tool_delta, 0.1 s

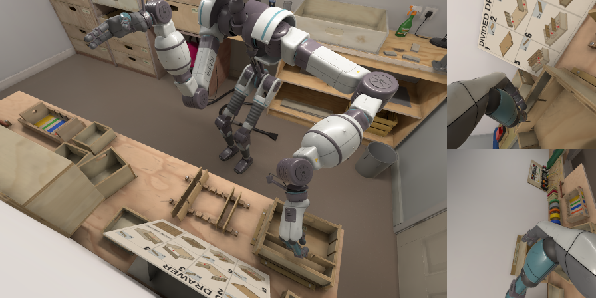R -377 310 742, -3 -8 -100, -95 32 0, 119, tips 21 -14 152, 30 130 154, 6 130 155. L 272 722 198, 51 82 -28, 46 2 89, 2, tips 21 -47 154, 30 -69 155, 6 -70 154. Base. Camera 849, 2 77 64, 100 -3 0

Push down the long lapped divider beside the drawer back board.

R500500500t500500500 L495505504498500499498t500495500i500505500m500505500 B500500500
